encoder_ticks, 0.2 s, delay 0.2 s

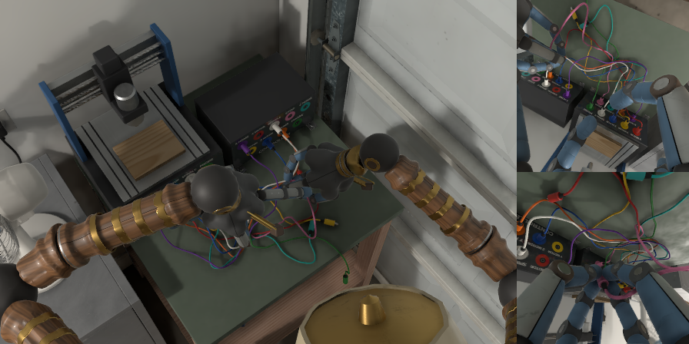R joints 39 50 -70 104 65 -76 -72, 727 8 983, 24 60 -77, -59 72 37, 8, tips 0 -15 178, 12 0 177, -1 13 177, -15 0 179. L joints 50 81 -76 131 74 -96 83, 601 137 1120, 33 -12 -94, -94 -13 -31, 32, tips 0 26 163, 145 0 159, 0 -26 163, -145 0 158. Torso joints 355. Base. Camera 4 114 2301, 50 -2 -87, -9 -100 -3
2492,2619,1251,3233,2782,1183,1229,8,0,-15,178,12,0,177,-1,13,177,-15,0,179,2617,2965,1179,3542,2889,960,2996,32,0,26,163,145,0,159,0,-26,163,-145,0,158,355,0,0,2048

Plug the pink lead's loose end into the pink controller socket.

2560,2578,1198,3257,2617,1324,1037,0,0,5,165,-15,0,157,0,-15,157,16,0,157,2616,2965,1179,3541,2889,960,2995,32,0,26,162,146,0,158,0,-26,163,-146,0,158,355,0,0,2048
